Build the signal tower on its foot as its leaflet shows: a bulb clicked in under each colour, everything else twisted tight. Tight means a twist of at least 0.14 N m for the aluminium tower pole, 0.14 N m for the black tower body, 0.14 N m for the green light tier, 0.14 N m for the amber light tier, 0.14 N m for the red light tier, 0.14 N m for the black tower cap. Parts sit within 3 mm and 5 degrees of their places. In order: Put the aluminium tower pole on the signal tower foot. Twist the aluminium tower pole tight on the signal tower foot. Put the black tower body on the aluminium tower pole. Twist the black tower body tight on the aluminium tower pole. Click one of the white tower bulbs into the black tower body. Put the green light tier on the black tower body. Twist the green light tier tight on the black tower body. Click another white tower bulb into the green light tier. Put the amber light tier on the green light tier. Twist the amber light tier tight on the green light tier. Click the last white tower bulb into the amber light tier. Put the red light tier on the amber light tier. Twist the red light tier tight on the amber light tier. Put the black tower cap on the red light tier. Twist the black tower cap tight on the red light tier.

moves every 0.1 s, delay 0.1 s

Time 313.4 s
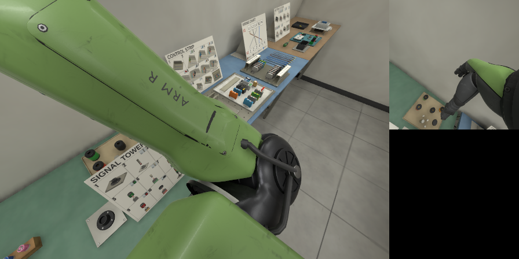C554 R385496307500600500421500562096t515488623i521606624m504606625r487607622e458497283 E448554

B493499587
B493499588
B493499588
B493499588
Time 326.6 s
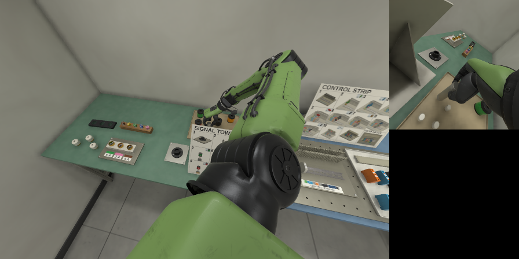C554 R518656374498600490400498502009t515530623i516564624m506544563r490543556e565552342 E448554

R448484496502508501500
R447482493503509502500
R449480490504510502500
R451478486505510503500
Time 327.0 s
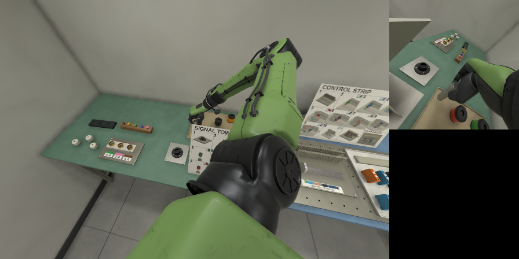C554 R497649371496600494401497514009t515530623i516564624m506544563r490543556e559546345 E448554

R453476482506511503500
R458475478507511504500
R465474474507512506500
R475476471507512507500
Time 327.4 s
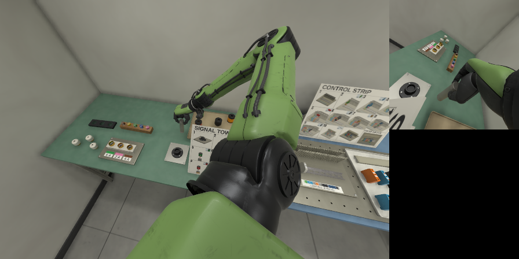C554 R479639363491599504405490530009t515530623i516564624m506544563r490543556e557541346 E448554

R486479469507512508500
R496485468507512509500
R502491468506513509500
R506497471505513508500
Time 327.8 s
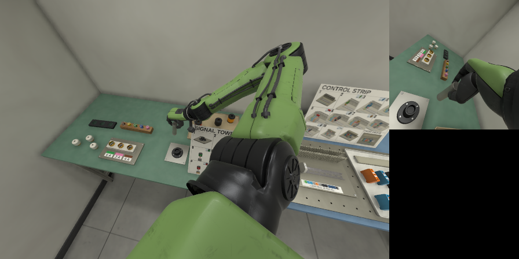C554 R475632350481597516414475544009t515530623i516564624m506544563r490543556e570554340 E448554

R507502475504513507500
R505508478502512505500t502515496m500501499
R503513482500512503500
R501517485499513501500
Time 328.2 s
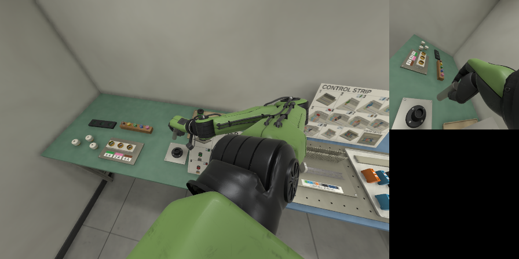C554 R477634342477594524425468558009t515531624i516565624m506545562r490543556e581588318 E448554

R498520488496515499500
R495522491494515497500
R493522496491515495500
R493522500489515494500
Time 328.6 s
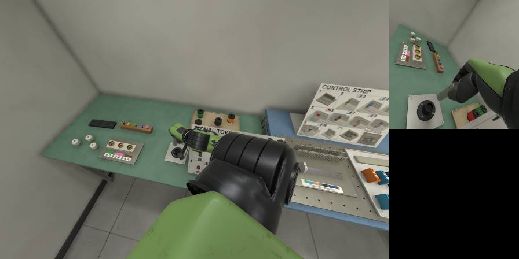C554 R476643338486597520439475575009t515531624i516565624m506545562r490543556e569617294 E448554

R493521503488514493500
R493518505488513494500
R495515507490512495500
R497511507492510496500
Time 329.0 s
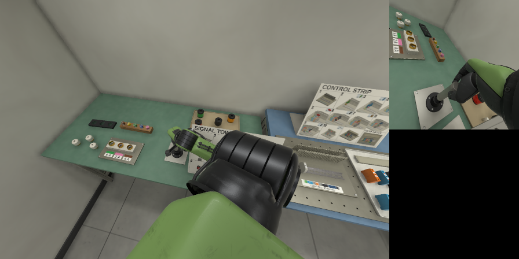C554 R474650339495600507452492587009t515531624i516565624m506545562r490543556e556627288 E448554

R498506505495507497500
R499502503497504498500
hold
R500500501
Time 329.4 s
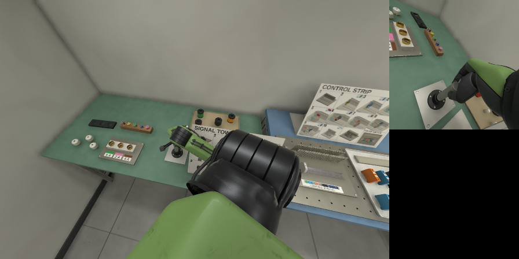C554 R474653340500600500459500591009t515531624i516565624m506545562r490543556e548629290 E448554

hold
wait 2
R500501500
R500502500
R500504500
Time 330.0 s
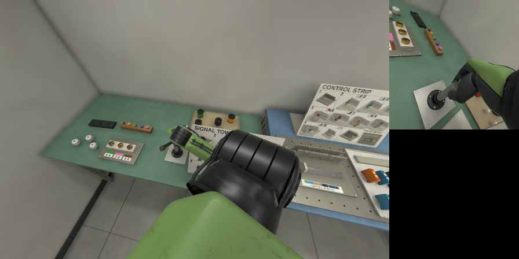C554 R474653341500600500459500591009t515531624i516565624m506545562r490543556e548629290 E448554

R499505499500499500500
R499506499
R500506499500499500500
R500505500500499500500
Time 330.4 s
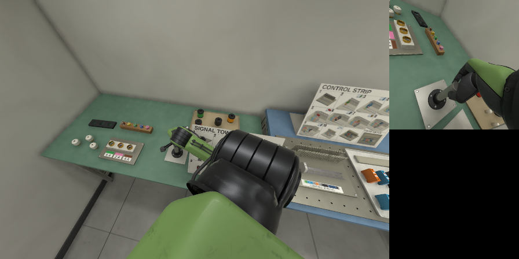C554 R474656340500600500458500591009t515531624i516565624m506545562r490543556e549629289 E448554

R499505500500499500500
R499504499
R499503499
hold
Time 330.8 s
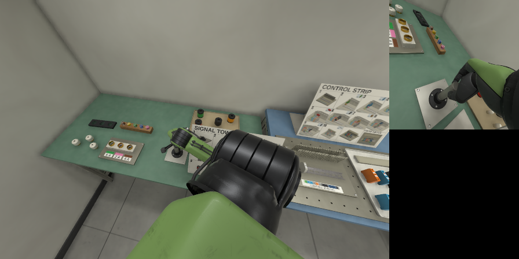C554 R473657340500600500457500590009t515531624i516564624m506545562r490543556e549630288 E448554

hold
Rt502516495i502485495m500500501
Rt500501499i500499499m500500502r500500502
R500501500t500495500i501505500r500499502
Rt496496500i504504500m500500503r500499503
Rt490499500i509501500
Rt486504500i513496500m500499502r500500502
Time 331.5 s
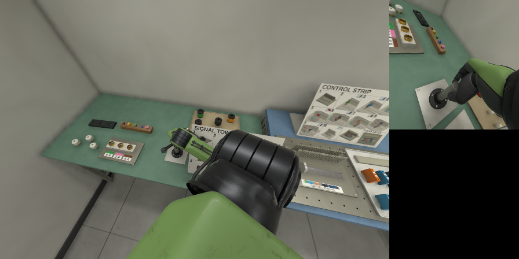C554 R473658340500600500457500590015t513527624i518568624m506545565r490542558e549630288 E448554

Rt487507500i512493500m500500502
Rt495509500i506492500r500500502
Rt505513499i497488498
Rt513517498i492484495m500500501
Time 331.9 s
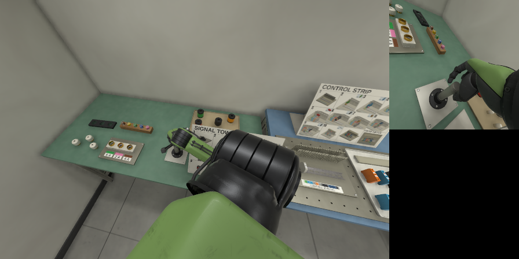C554 R473658340500600500457500590004t500534624i531561624m506545567r490542560e549630288 E448554

Rt516512499
Rt515511498i494489496
Ri494489495
Rt515513496i493488495m500500501
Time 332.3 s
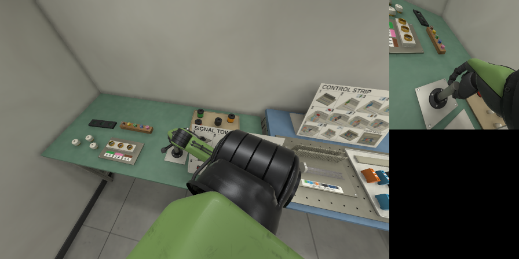C554 R473658340500600500457500590002t504535625i528558624m506545568r490542561e549630288 E448554

Rt514514495i493488494
R499500500500499500500t515516494r500500501
Rt514518493i494486493
R500500500500500500500t513519493i496485494
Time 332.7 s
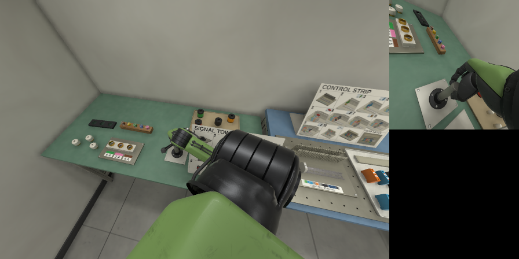C554 R473658340500600500457500590007t509531625i522561625m506545569r490542561e549630288 E448554

Ri497484494
Rt504501499i497501500
Rt502498499i498503500
Rt501496499i499505500
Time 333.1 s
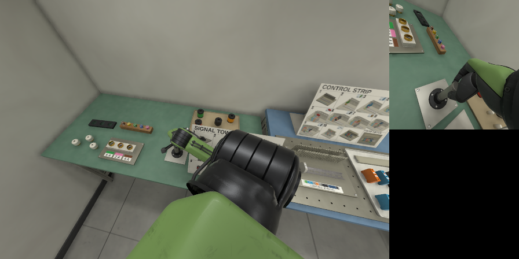C554 R473658340500600500457500590011t515529624i515564625m506545569r490542562e549630288 E448554

Rt499497500i501504500
Rt493499500i507502500
Rt487503500i513497500
Rt485508500i515493500
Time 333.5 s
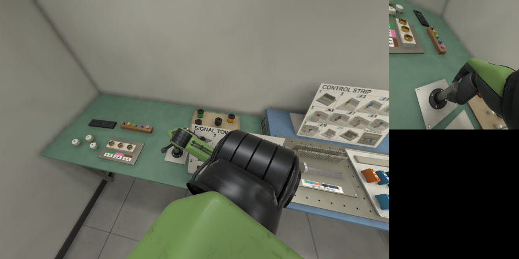C554 R473658340500600500457500590016t512526624i519569625m506545569r490542562e549630288 E448554

Rt490509500i510492500
Rt500512499i501490498
Rt510515498i493485496
Rt514517497i491483494
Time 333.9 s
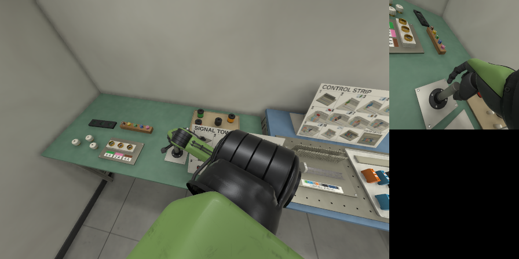C554 R473658340500600500457500590002t501535624i530558624m506545569r490542562e549630288 E448554

Rt516511498i494489496
hold
Rt515512497i494489495
Rt515514495i493488494
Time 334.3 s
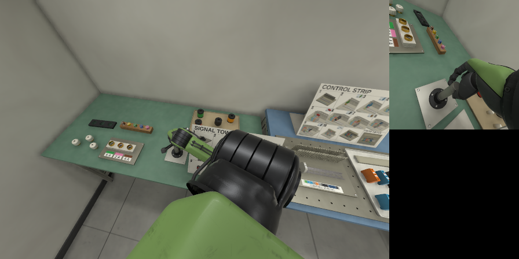C554 R473658340500600500457500590002t504534625i527558624m506545569r490542562e549630288 E448554

hold
R499500500t514517493i494487493
Rt513519493i495485493
Ri496485494
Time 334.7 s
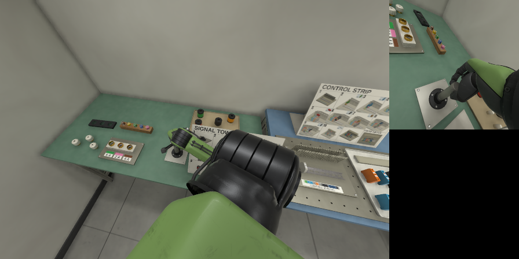C554 R473658340500600500457500590008t510531624i521562624m506545569r490542562e549630288 E448554

Rt510520493
Rt503500499i498502500
Rt502497499i499505500
Rt501496499i500505500
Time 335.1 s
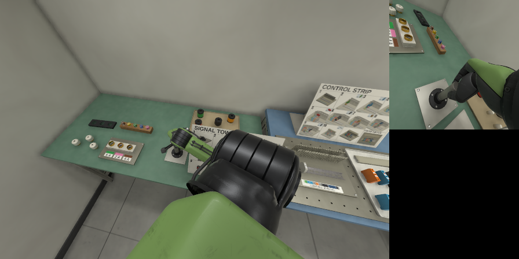C554 R473658340500600500457500590011t516529624i515565624m506545569r490542562e549630288 E448554

Rt495498500i504503500
Rt489501500i511499500
Rt484506500i514495500
Rt487508500i513493500
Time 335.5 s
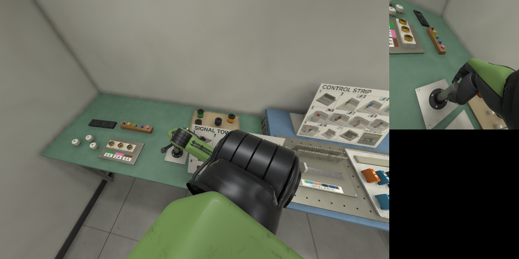C554 R473658340500600500457500590014t509527624i522568625m506545569r490542562e549630288 E448554

Rt496510500i505491499
Rt506514499i496487497
Rt513517497i491483494
Rt516512498i493488496
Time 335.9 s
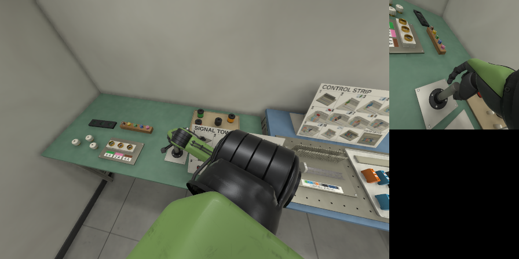C554 R473658340500600500457500590001t501535624i529557623m506545569r490542562e549630288 E448554

hold
Rt515512497i494489495
Rt515514496
Rt514516495i493488494
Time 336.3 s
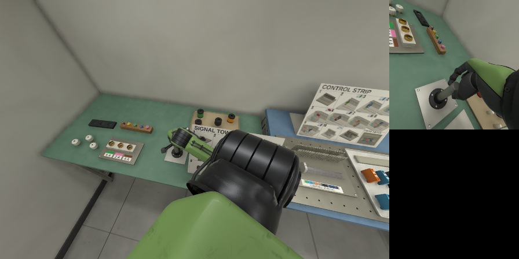C554 R473658340500600500457500590004t505533625i526558624m506545569r490542562e549630288 E448554

Rt514517494
Rt514518493i495486494
Rt512520493i496485494
hold
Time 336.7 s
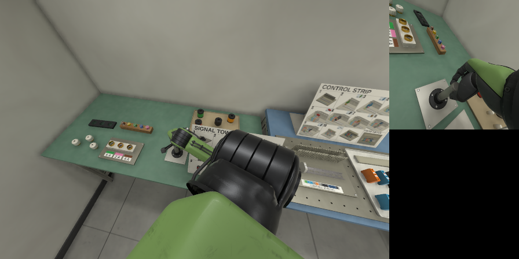C554 R473658340500600500457500590008t511530625i521562624m506545569r490542562e549630288 E448554

Rt504501499i496502500
Rt502498499i499505500
Rt501496499i499506500
Rt497497499i502504500
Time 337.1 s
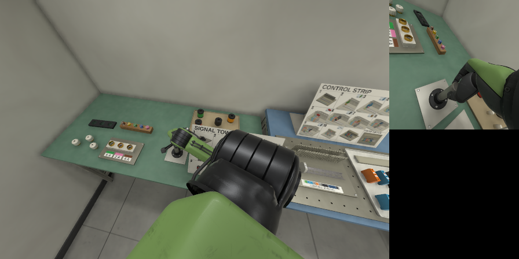C554 R473658340500600500457500590012t516528624i515566624m506545569r490542562e549630288 E448554

Rt491500500i508501500
Rt486504500i514496500
Rt485508500i514493500
Rt492509500i508492500
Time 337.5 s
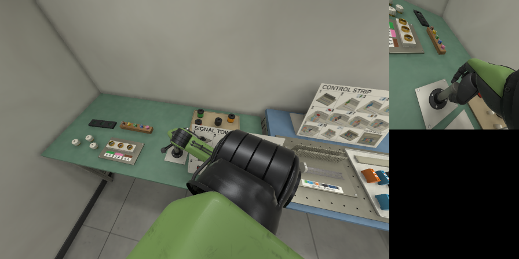C554 R473658340500600500457500590013t506528624i526567625m506545569r490542562e549630288 E448554

Rt502512499i499489498
Rt511516498i493484495
Rt514518497i492484494
Rt515512498i494489496
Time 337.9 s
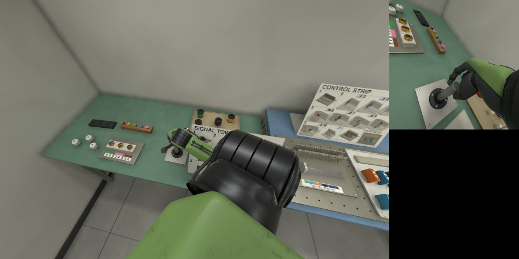C554 R473658340500600500457500590000t502535624i528557624m506545569r490542562e549630288 E448554

Rt515512498
Rt515511496i494489495
Rt515513495i494489494
Rt515515494i493488494
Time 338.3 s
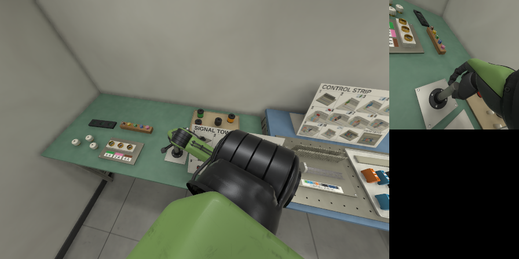C554 R473658340500600500457500590003t505534625i526558624m506545569r490542562e549630288 E448554

Rt514517494
Rt513519493i495486494
Rt512520493
hold
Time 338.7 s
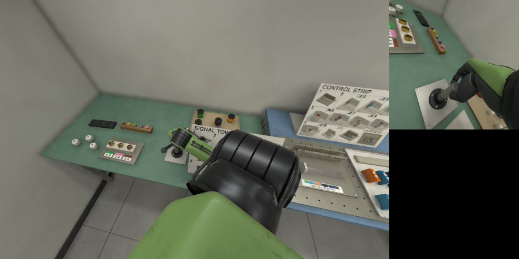C554 R473658340500600500457500590009t512530625i519563624m506545569r490542562e549630288 E448554

Rt503499499i497503500
Rt501496499i497506500
Rt499496499i499506500
Rt494498500i506503500
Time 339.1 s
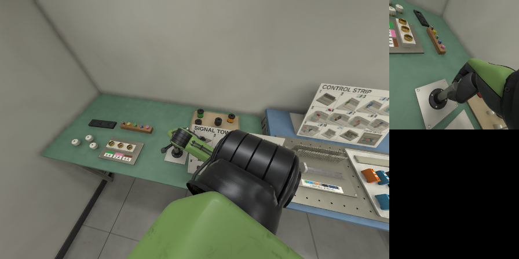C554 R473658340500600500457500590013t516528624i515567624m506545569r490542562e549630288 E448554

Rt487502500i512498500
Rt485507500i515494500
Rt489509500i511492500
Rt498511500i502490499
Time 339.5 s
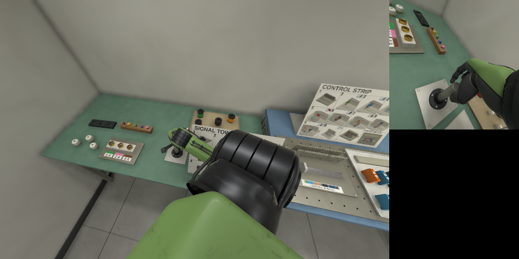C554 R473658340500600500457500590010t503530624i529565625m506545569r490542562e549630288 E448554

Rt508514499i495486497
Rt513517497i491483494
Rt516512498i494489496
Ri494490496
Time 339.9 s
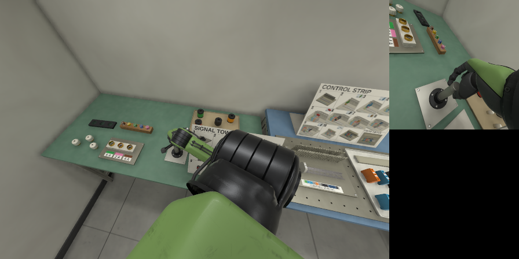C554 R473658340500600500457500590000t502535624i528556624m506545569r490542562e549630288 E448554

Rt515512497i494490495
Rt515514495i494489494
Rt515516494i494488494
R500500500i494487494
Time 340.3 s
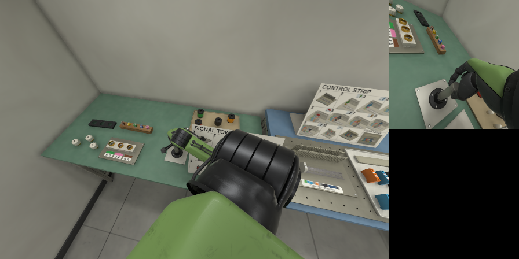C554 R473658340500600500457500590005t507532625i525559624m506545569r490542562e549630288 E448554

Rt513519493
Rt512520493i496485494
hold
Rt504500499i497502500
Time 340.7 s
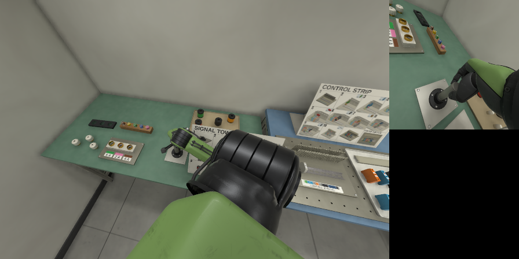C554 R473658340500600500457500590009t514530625i517563624m506545569r490542562e549630288 E448554

Rt501497499i499505500
Rt500496499i499505500
Rt496498500i503503500
Rt490500500i510500500
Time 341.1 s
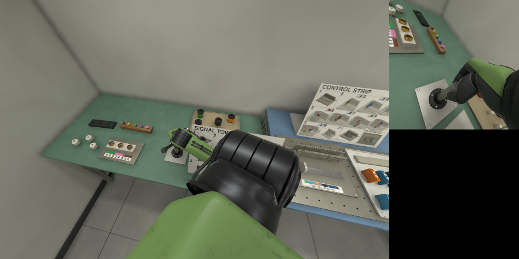C554 R473658340500600500457500590015t516527624i515568624m506545569r490542562e549630288 E448554

Rt485505500i515495500
Rt486508500i514493500
Rt494510500i506491500
Rt504513499i497488498
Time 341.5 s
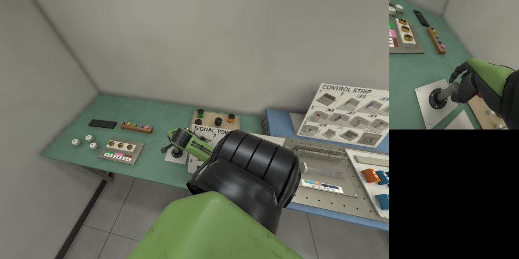C554 R473658340500600500457500590008t501531624i531563625m506545569r490542562e549630288 E448554

Rt512516497i491484495
Rt516512498
hold
Rt515512497i495489495
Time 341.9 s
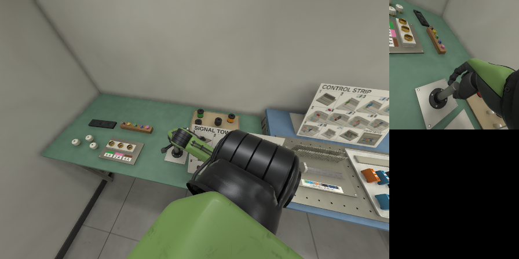C554 R473658340500600500457500590002t503535624i527558624m506545569r490542562e549630288 E448554

Rt514513496i494489494
Rt515515495i494488494
Rt515516494i494487494
Rt514518493i495486494
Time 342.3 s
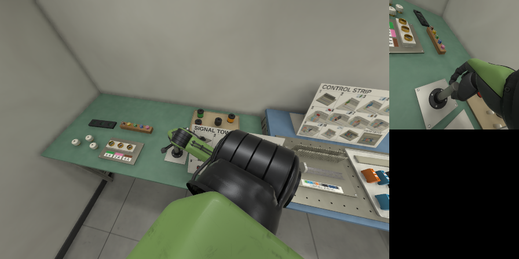C554 R473658340500600500457500590006t507532625i524561624m506545569r490542562e549630288 E448554

hold
Rt511520493i497484494
Rt505501499i496501500
Rt503498499i497504500
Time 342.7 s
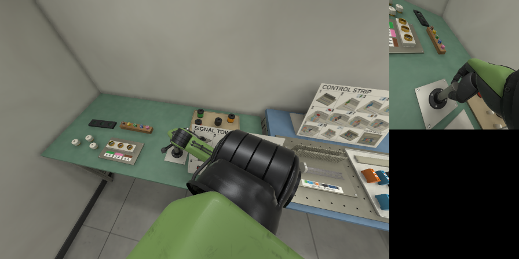C554 R473658340500600500457500590009t514530625i517563625m506545569r490542562e549630288 E448554

Rt502496499i498505500
Rt499497500i501504500
Rt493499500i507502500
Rt486503500i513497500
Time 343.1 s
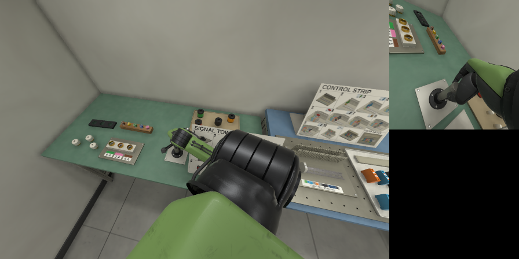C554 R473658340500600500457500590016t516526624i516569625m506545569r490542562e549630288 E448554

Rt484507500i514493500
Rt490509500i509492500
Rt501512499i501489498
Rt510516498i494485496
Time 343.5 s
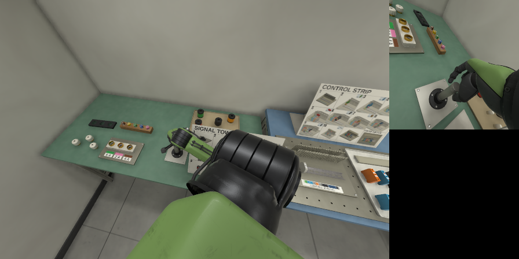C554 R473658340500600500457500590005t500533624i531562625m506545569r490542562e549630288 E448554

Rt514517497i492483494
Rt515511499i493489496
Rt515511498
Rt515512497i493489495
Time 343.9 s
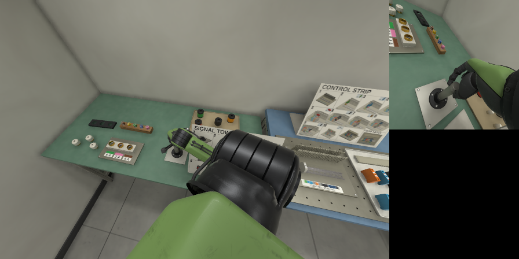C554 R473658340500600500457500590001t503535625i528557624m506545569r490542562e549630288 E448554

Rt515514495i494488494
Rt515516494i494488493
Rt514517493i494487493
Rt513519493
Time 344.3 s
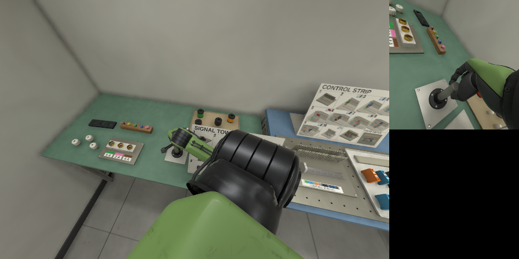C554 R473658340500600500457500590007t509531625i522561624m506545569r490542562e549630288 E448554

Ri497484494
Rt509520493
Rt503499499i498502500
Rt501496499i498505500
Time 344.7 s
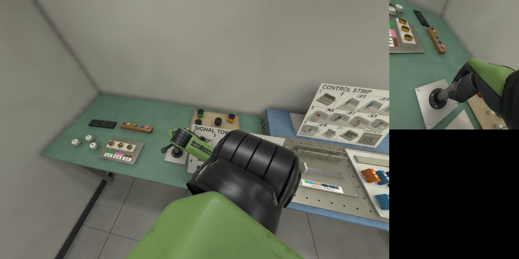C554 R473658340500600500457500590009t516530625i516564624m506545569r490542562e549630288 E448554

Ri499505500
Rt494498500i504503500
Rt488501500i511499500
Rt484506500i515495500
